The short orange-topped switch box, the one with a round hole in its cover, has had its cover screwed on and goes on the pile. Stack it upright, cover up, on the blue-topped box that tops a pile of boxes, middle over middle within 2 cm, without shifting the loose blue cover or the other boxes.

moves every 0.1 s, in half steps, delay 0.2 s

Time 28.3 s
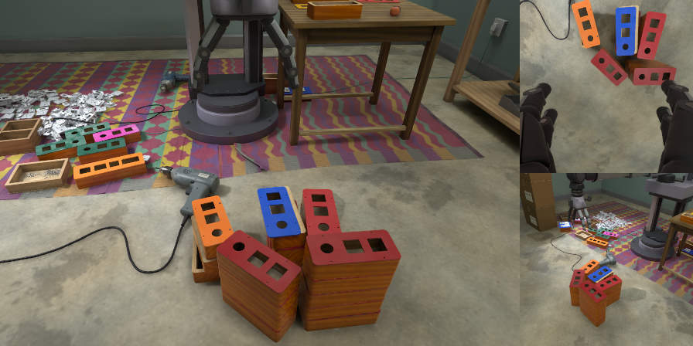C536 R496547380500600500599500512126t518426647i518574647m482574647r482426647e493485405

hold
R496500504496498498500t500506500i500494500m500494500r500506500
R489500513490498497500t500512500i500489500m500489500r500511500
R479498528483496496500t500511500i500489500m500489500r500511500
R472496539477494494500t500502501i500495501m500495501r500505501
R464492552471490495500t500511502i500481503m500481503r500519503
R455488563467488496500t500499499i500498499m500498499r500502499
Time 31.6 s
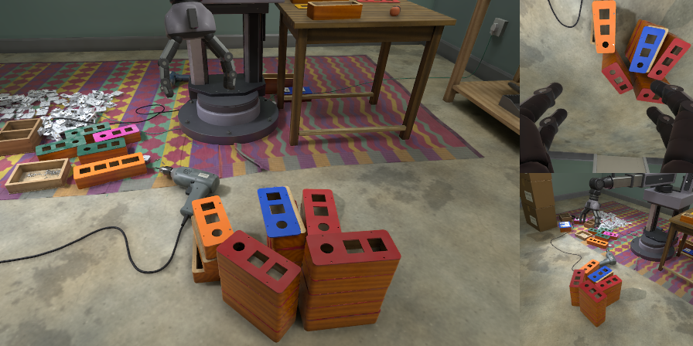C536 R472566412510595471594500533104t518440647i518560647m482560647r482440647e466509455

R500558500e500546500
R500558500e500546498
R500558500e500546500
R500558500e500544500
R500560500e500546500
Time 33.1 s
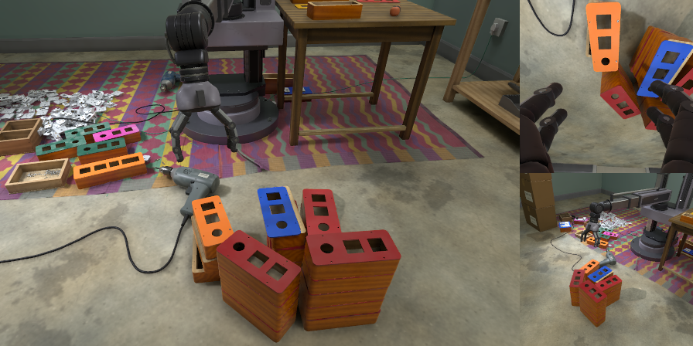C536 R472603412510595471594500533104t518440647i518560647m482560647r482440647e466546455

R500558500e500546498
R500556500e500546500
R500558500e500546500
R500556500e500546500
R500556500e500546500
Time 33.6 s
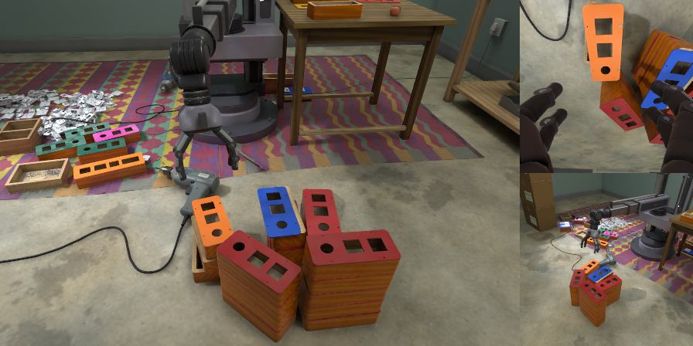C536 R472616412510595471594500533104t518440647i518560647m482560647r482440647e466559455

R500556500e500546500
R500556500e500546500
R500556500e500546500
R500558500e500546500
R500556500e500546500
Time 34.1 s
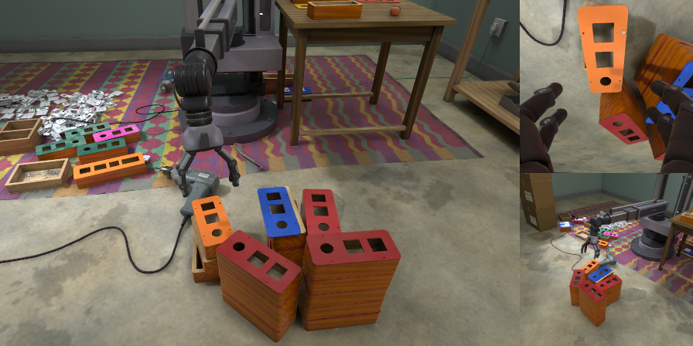C536 R472628412510595471594500533104t518440647i518560647m482560647r482440647e466571455

R500552500e500546502
R500548500e499546506
R500538500e499540506
R500526500e498528504
R500516500e500516502
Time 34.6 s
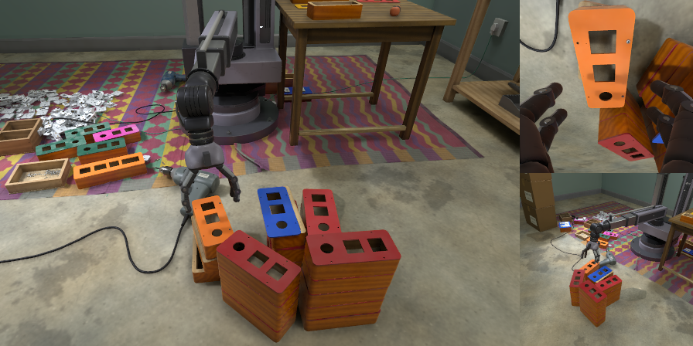C536 R472641412510595470594500533104t518440647i518560647m482560647r482440647e466583456

R500508500e500508500
hold
hold
hold
R500508500e500508500
R500524500e500524500
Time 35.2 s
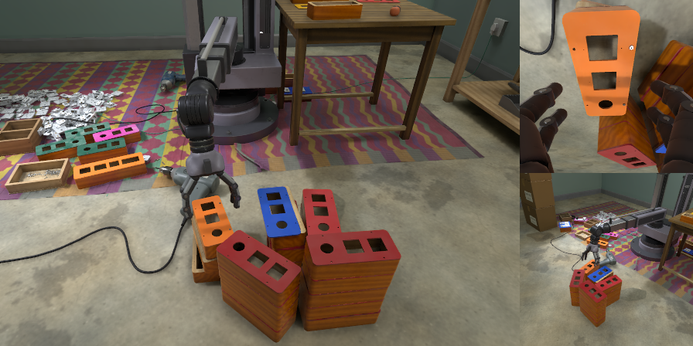C536 R472644412511595470594500533104t518440647i518560647m482560647r482440647e466585456

R500540500e500538500
R500552500e502544498
R500556500e502548496
R500552500e502546498
R500542500e498544504
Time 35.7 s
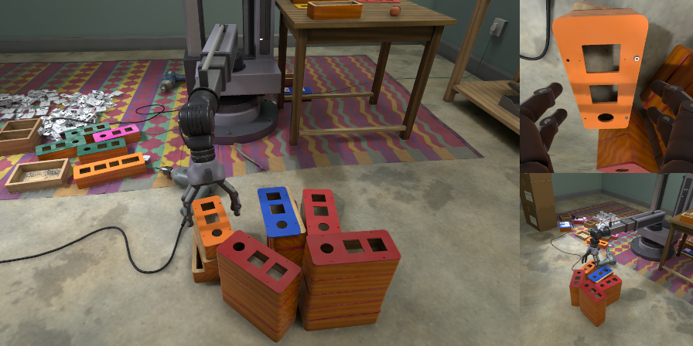C536 R472653412510595470594500533104t518440647i518560647m482560647r482440647e466595456

R500524500e498526504
hold
hold
hold
hold
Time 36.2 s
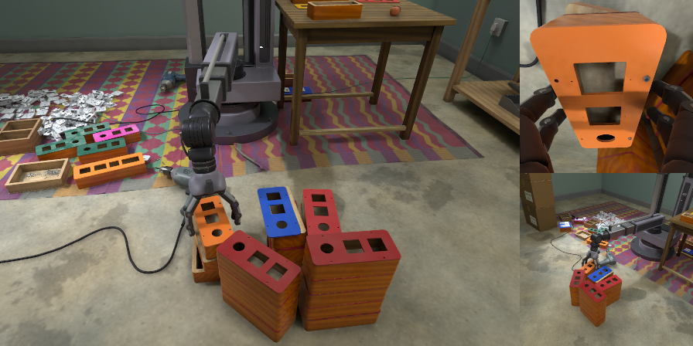C536 R472659412511595470594500533104t518440647i518560647m482560647r482440647e466600456

Rt500503500i500498500m500498500r500502500
Rt500509500i500493500m500493500r500507500
Rt500512500i500488500m500488500r500512500
Ri500488500m500488500r500512500
Ri500488500m500488500r500512500
Rt500493500i500498500m500498500r500502500
Rt500505500i500484499m500484499r500517499
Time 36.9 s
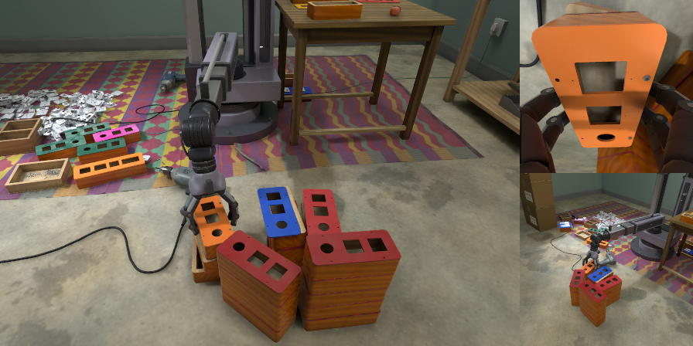C536 R472659412511595470594500533078t518452647i518546647m482547647r482453647e466600456

Rt500519498i500468494m500468494r500533494
Rt500529496i500458489m500457489r500544489
hold
Rr500544489
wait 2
R500498500
R500488500e500490500
R500474500e500474502
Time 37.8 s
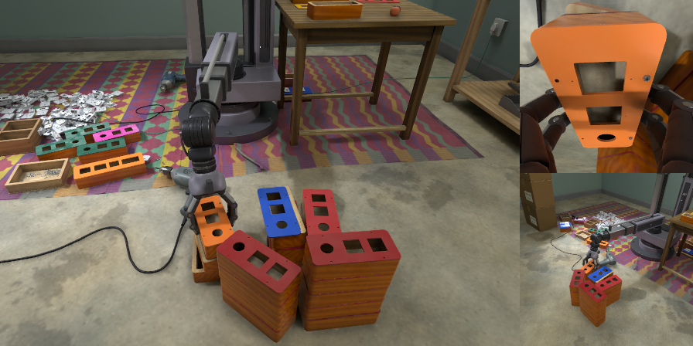C536 R472659412511595470594500533073t518453647i518542646m482543646r482454646e466600456

R500458500e500462502
R500446502e499454506
R500438502e497452508
R500440500e499454506
R500442500e498454502
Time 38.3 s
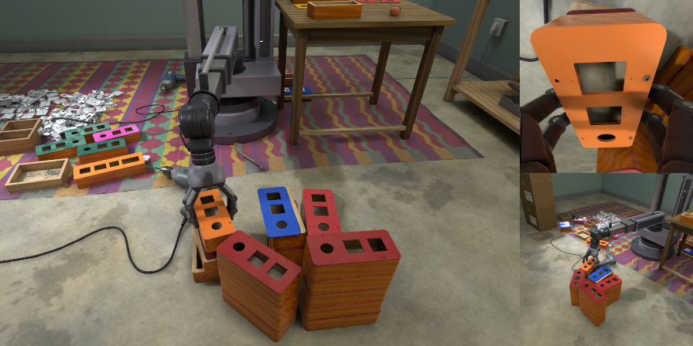C536 R472650412511594469594500533073t518453647i518542646m482543646r482454646e466591457

R500442500e500454500
R500442500e500454502
R500442500e500454500
R500444500e500454500
R500452500e502454496
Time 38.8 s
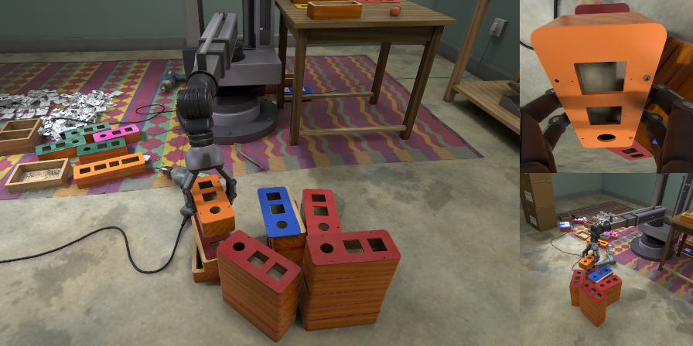C536 R472637412511594468594500533073t518453647i518542646m482543646r482454646e466578457

R500468500e501466494
hold
hold
hold
hold
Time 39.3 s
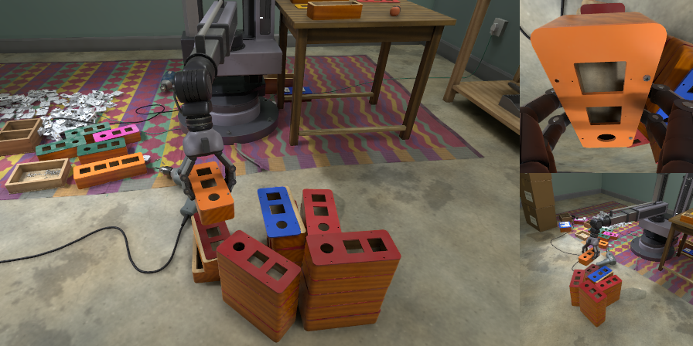C536 R472629412511595470594500533073t518453647i518542646m482543646r482454646e466571456

R518500500
R536500498500504500500
R558500496500508500500
R574500496500510500500
R588498496500510500500
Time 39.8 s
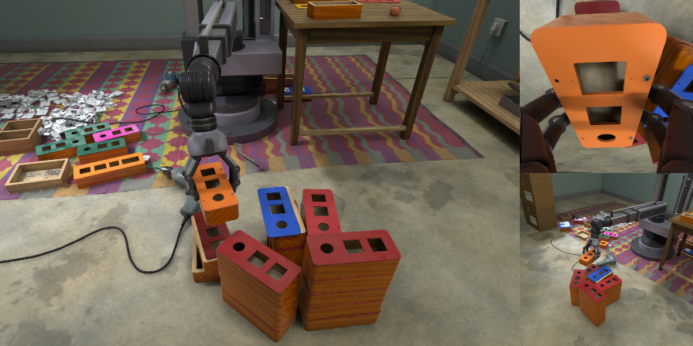C536 R477630412510595470595500531073t518453647i518542646m482543646r482454646e472571456

R594498496500510500500
R596500493500512500500
R596500493500512500500
R588500496500510498500
R574500498500508498500
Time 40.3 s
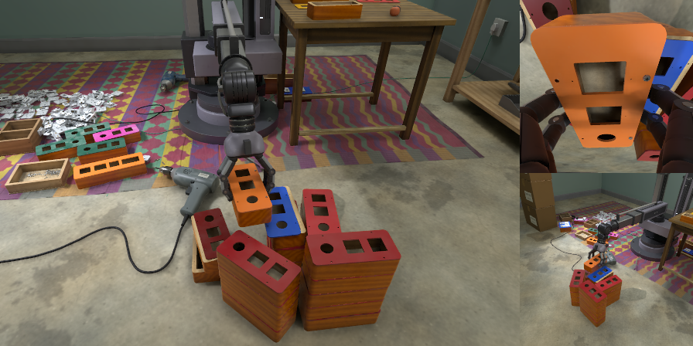C536 R500629410506595469598500521073t518453647i518542646m482543646r482454646e495571454

R558500498500506498500
R542500497500504500500
R520500498
R506500499
hold
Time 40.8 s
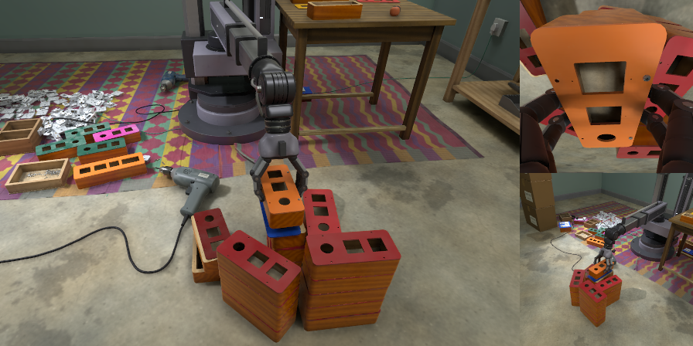C536 R516629410505595469599500515073t518453647i518542646m482543646r482454646e507571453

hold
hold
R500502500498502500500
hold
R500504500500500500500
R500504500
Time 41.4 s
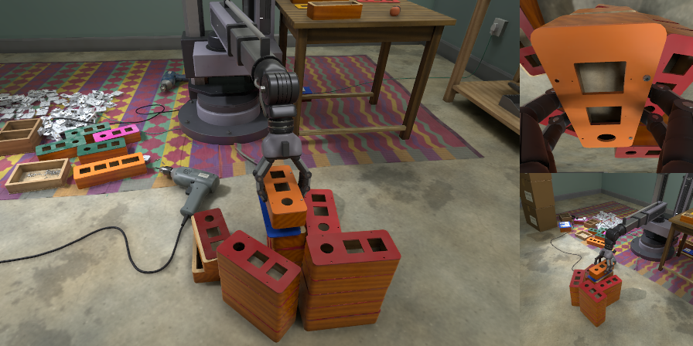C536 R517630410505595468599500514073t518453647i518542646m482543646r482454646e507572454

R500506500
R500508500
R500508500
R500510500e500510502
R500510502e500510502
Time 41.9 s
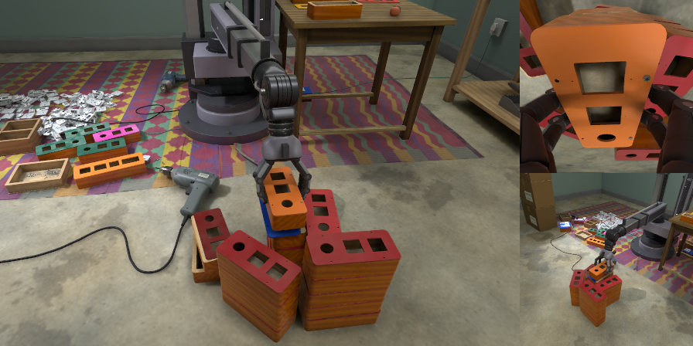C536 R517631409505595468599500515073t518453647i518542646m482543646r482454646e507573453

R500510500e500512502
R500510500e500510500
R500510500e500510500
R500508500e500510500
R500506500e500508500
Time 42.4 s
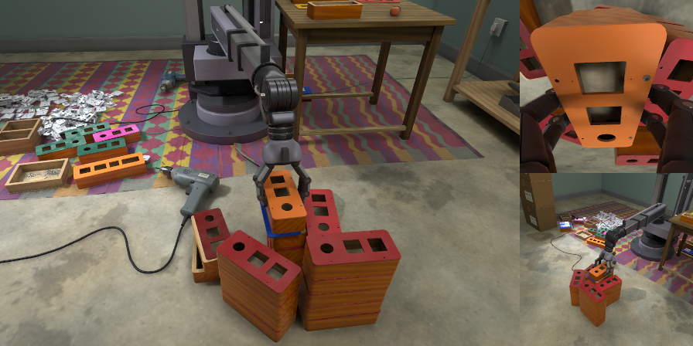C536 R517634410505595468599500515073t518453647i518542646m482543646r482454646e507576453

R500498500e500498500
Re500496500
hold
hold
hold
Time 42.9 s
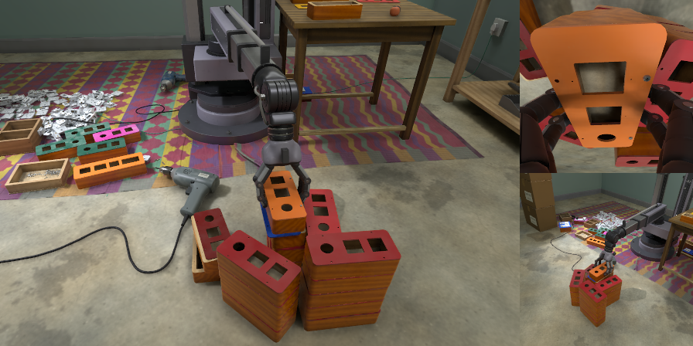C536 R517634409505595468599500515073t518453647i518542646m482543646r482454646e507576453

R500500500t500515499i500475496m500475496r500528496
Rt500503500i500496500m500496500r500505500
Rt500499500i500501500m500501500r500499500
Rt500499500i500501500m500501500r500499500
Rt500498500i500501500m500501500r500499500
Rt500498500i500502500m500502500r500498500
Rt500493500i500510500m500509500r500493500
Rt500491500i500513500m500512500r500490500
Rt500494500i500510500r500493500
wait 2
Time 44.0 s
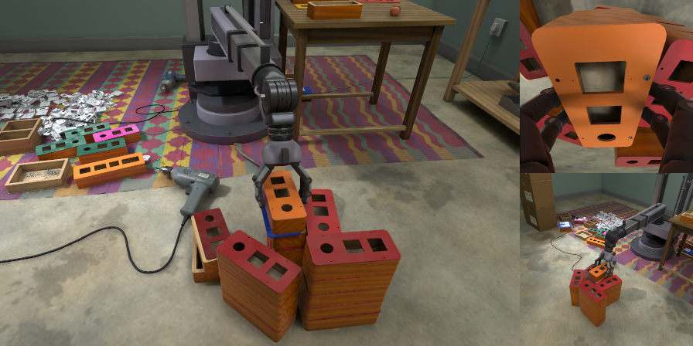C536 R517634410505595468599500515096t518443647i518555647m482555647r482444647e507576453

hold
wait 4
R500498500
R500488500e500488500
R500472500e500472500
R500456500e500460502
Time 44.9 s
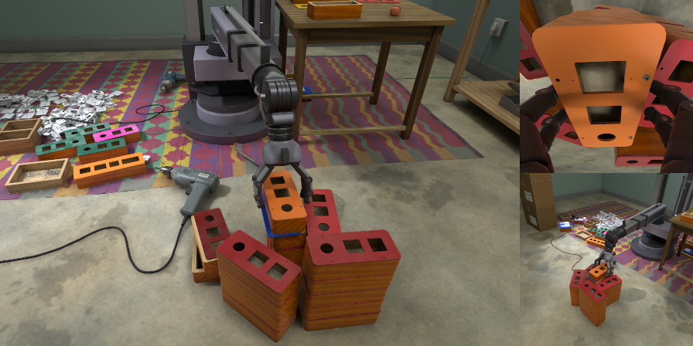C536 R517633410505595468599500515099t518443647i518557647m482557647r482443647e507575453

R500444500e499454506
R500440500e499454508
R500444500e498454504
R500442500e500454502
R500444500e500454502
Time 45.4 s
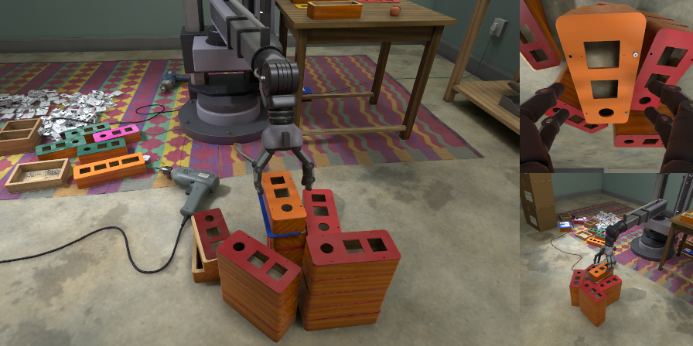C536 R517621410505594467599500515099t518443647i518557647m482557647r482443647e507563454

R500450500e500454498
R500466500e501464494
hold
hold
hold
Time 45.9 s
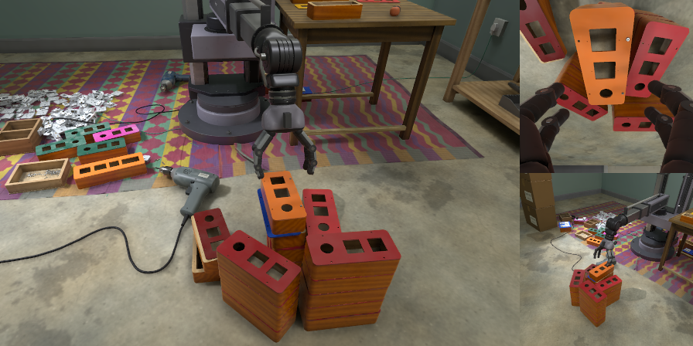C536 R517612410505595468599500515099t518443647i518557647m482557647r482443647e507553453

hold
hold
hold
hold
hold
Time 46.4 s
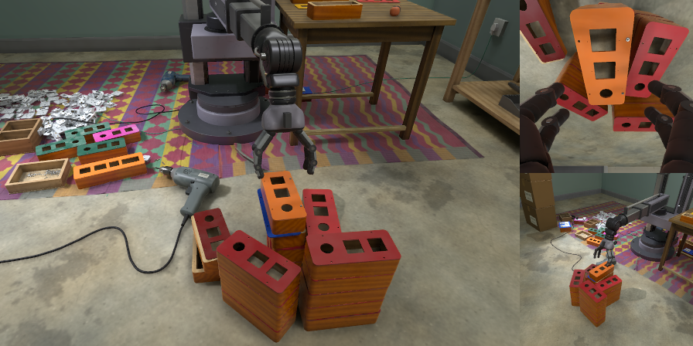C536 R517612410505595468599500515099t518443647i518557647m482557647r482443647e507554453

hold
hold
hold
hold
hold
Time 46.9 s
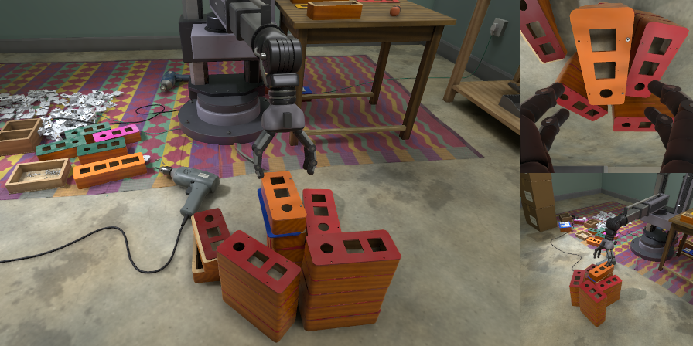C536 R517612410505595468599500515099t518443647i518557647m482557647r482443647e507554453

done
